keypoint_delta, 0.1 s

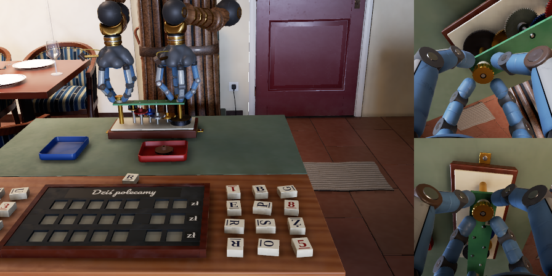R -323 439 1512, 0 100 0, 66 0 75, 38, tips 0 -29 179, 29 0 179, 0 29 179, -28 0 178. L -110 439 1505, 0 100 0, -98 0 -22, 38, tips 0 29 178, 29 0 179, 0 -29 179, -30 0 178. Base. Camera 1337, -1 37 93, 100 3 0

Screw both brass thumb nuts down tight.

R500500500520499484480499516t500500500i500500500m500500500r500500500 L500500500506500476493500525t500500500i501500500m500500500r500500500 B500500500
